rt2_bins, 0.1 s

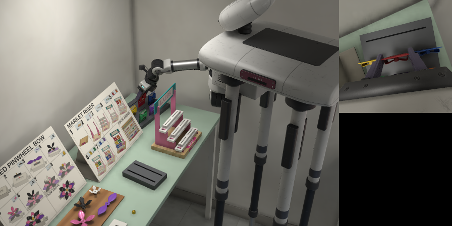R 817 -105 895, 48 5 -88, 10 -99 0, 59. Base. Camera -627 1397 2113, 54 -65 -54, -77 -64 0

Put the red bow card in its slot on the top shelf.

0 128 128 136 128 128 128 141 128 128 128
